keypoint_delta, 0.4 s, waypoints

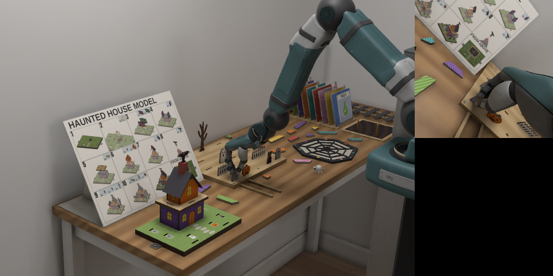R 112 771 1785, -3 100 6, -80 -6 59, 0, tips 15 39 124, 21 54 125, 4 53 125. Base. Camera 1620, 1 35 94, 100 -3 0

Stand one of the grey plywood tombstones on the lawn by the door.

R541365472499500501500500501t501509497i500494498m500497498 B500500500
